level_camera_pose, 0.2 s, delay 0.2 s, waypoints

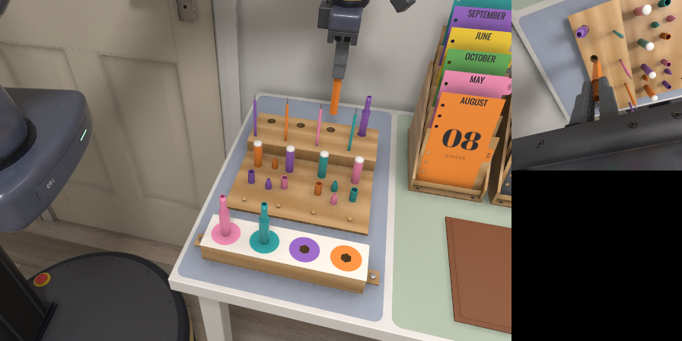R 144 370 656, 0 100 0, -26 0 -97, 9. Base. Camera 537, -1 69 73, 100 2 0
R536592414500600500474500403009 B500500500

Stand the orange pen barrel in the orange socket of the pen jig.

R536585405499600500474500403008 B499500500
